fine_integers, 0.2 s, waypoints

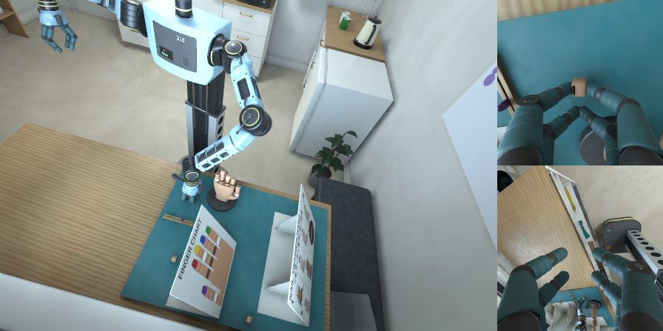R 283 -442 409, 17 13 -98, -98 15 -15, 31, tips 19 -24 131, 19 24 131, -19 23 131, -19 -24 131. L 419 275 40, 0 0 -100, -99 -10 0, 11, tips 19 12 129, 19 -15 131, -19 -5 130, -19 4 130. Base. Camera 878 623 1051, -59 -17 -79, -45 88 15
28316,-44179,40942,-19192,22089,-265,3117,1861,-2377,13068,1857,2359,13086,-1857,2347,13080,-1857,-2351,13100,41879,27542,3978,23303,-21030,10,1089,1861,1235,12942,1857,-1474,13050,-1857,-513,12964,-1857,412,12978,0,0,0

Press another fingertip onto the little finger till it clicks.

28304,-44167,40950,-19190,22087,-280,3165,1861,-2447,13069,1857,2376,13086,-1857,2377,13088,-1857,-2358,13086,41429,27422,7130,25860,-17759,69,0,1861,-1334,11469,1857,2509,10205,-1857,3075,9957,-1857,-3179,9984,-9,9,1
